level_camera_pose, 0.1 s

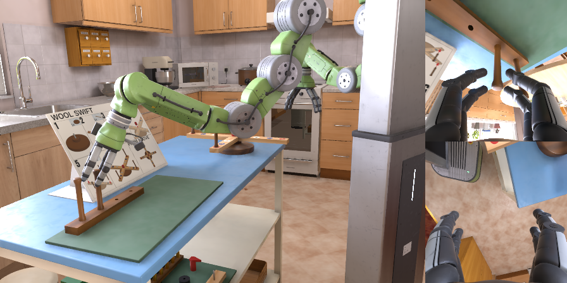R 403 230 1619, -3 100 -1, -76 -2 65, 126, tips 18 -74 147, 18 74 147, -18 74 147, -18 -74 147. L -324 287 888, -47 87 -13, 27 0 -96, 31, tips 18 24 147, 18 -24 146, -18 -24 147, -18 23 147. Base. Camera 1209, -1 22 97, 100 3 0
R601558655497600499424498565126t500500500i500500500m500500500r500500500 L419572472453587487527500404031t500500500i500500500m500500500r500500500 B500500500

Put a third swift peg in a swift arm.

L419572472453587487527500404022t500494500i500504500m500505500r500494500
